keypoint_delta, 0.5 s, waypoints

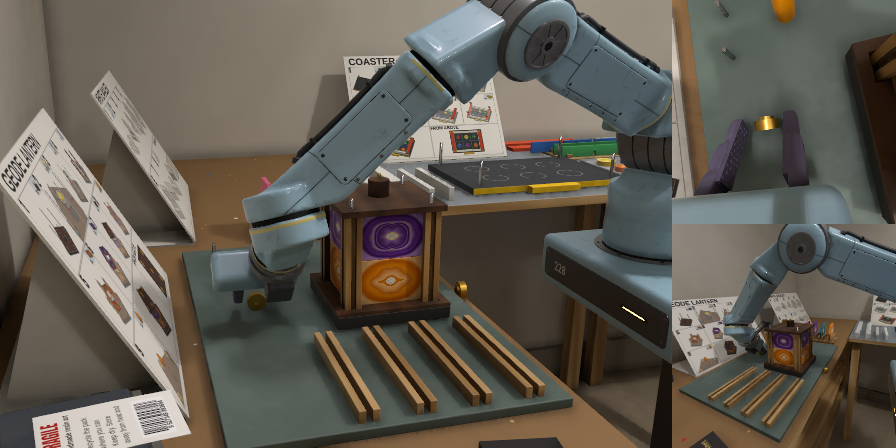R -87 367 910, -17 73 67, 97 0 24, 36. Base. Camera 406, 0 29 96, 100 0 0

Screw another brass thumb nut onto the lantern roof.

R505527478490450540490450540 B500500500
